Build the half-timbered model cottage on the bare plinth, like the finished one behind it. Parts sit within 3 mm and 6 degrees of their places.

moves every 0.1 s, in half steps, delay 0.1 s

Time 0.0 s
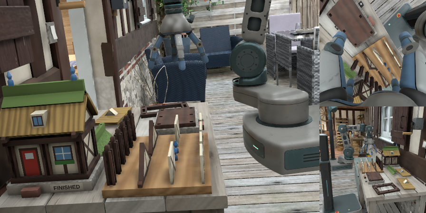C515 R513545565500600500507500400160t500407658i593500658m500593658r407500658e582480543

hold
R500494500
R500480500e500482500
R500464500e500464500
R500452500e500456500
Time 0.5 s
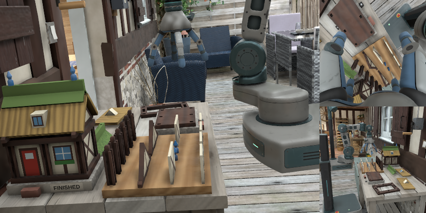C515 R513540565500600500507500400160t500407658i593500658m500593658r407500658e582477543

R500450500e500458500
R500454500e500458500
R500464500e500458500
R500478500e500464500
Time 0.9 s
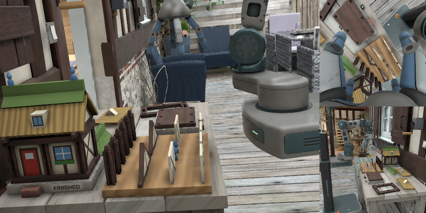C515 R513531565500600500507500400160t500407658i593500658m500593658r407500658e582470543

hold
hold
hold
hold
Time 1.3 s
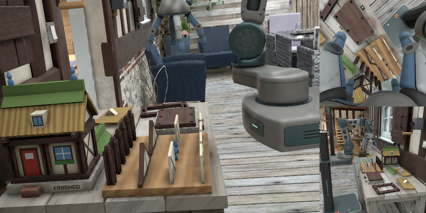C515 R513530565500600500507500400160t500407658i593500658m500593658r407500658e582465543

hold
B498500504
B492500517
B484500534
R502498499 B478499550
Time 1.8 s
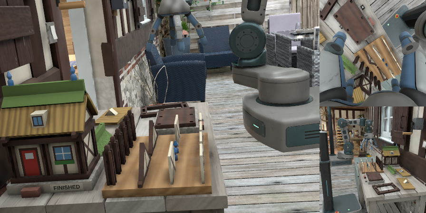C515 R513530563500600500510500401160t500407658i593500658m500593658r407500658e583465543

R500500497 B473498560
B470498565
B470498562
B473499556
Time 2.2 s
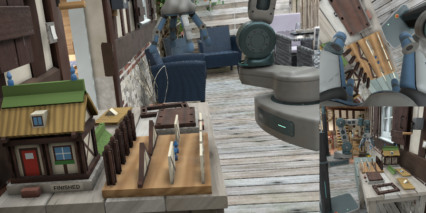C515 R517530547500600500529500404160t500407658i593500658m500593658r407500658e590465542

B479499545
B486499531
B493500514
R498500501 B498500496
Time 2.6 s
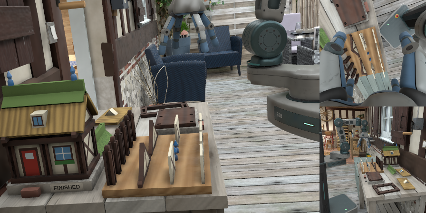C515 R521530538500600500540500408160t500407658i593500658m500593658r407500658e593465541

B498500480
B496500465
R503498503 B494500451
B492500441
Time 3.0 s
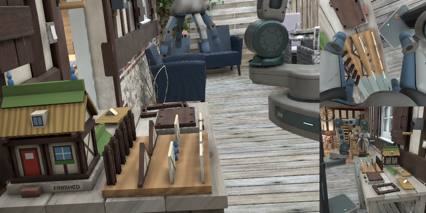C515 R523530544500600500536500407160t500407658i593500658m500593658r407500658e596465543

R501500502 B491500435
B491500431
B491500429
B491500432
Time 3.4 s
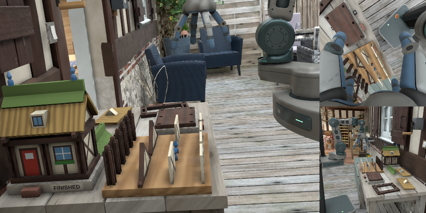C515 R535530564500600500517500401160t500407658i593500658m500593658r407500658e605465549

B492500439
B493500449
B495500461
B497500476
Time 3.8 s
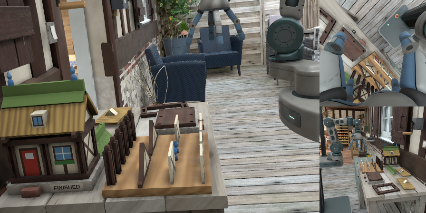C515 R549530580500600500498500400160t500407658i593500658m500593658r407500658e615465552

B499500491
R497500497
hold
hold
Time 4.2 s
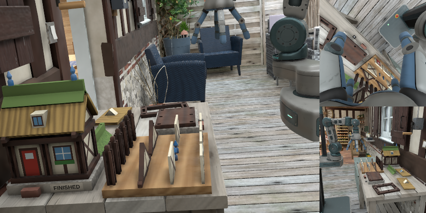C515 R552530583500600500493500400160t500407658i593500658m500593658r407500658e618465552

hold
hold
R485506494t500512500i488500500m500488500r512500500
R465516490
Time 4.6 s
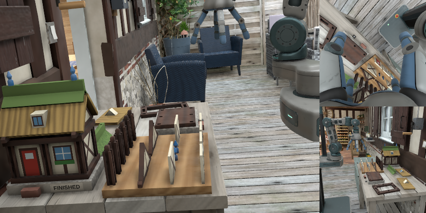C515 R552530583500600500494500400160t500407658i593500658m500593658r407500658e618465552

R439528483t500511500i489500500m500489500r511500500
R418536477500502500500t500510499i490500499m500490499r510500499
R409542472t500511500i490500500m500490500r510500500
R406544472t500511500i489500500m500489500r511500500
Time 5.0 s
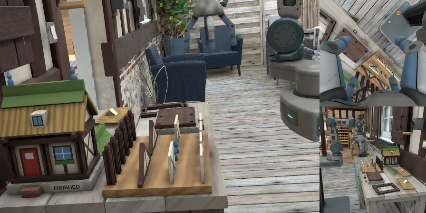C515 R538536579500600500493500400137t500423658i578500658m500578658r422500658e603464555

R407544473501502502500t500512500i489500500m500489500r511500500
R407542473t500511500i489500500m500489500r511500500
R406542472t500511500i489500500m500489500r511500500
R404544473498502501500t500512500i489500500m500489500r511500500
